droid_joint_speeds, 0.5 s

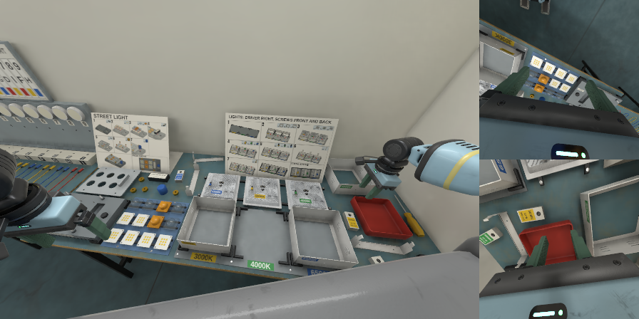R joints 84 74 -89 80 89 -75 -71, 425 -562 125, 0 1 -100, 97 -24 -1, 44. L joints 107 78 -91 134 94 -92 56, 311 332 267, 1 0 -100, 1 100 0, 110. Torso joints 506. Base. Head -8 42. Camera 111 -12 638, 74 -10 -67, -14 -99 0

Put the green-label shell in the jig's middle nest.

[0.00, -0.49, 0.08, -1.00, 0.08, -0.06, -0.52, 0.60, 0.00, 0.00, 0.00, 0.01, 0.00, 0.00, 0.00, 0.00, 0.000, 0.000, 0.000, 0.000, 0.00, 0.00]
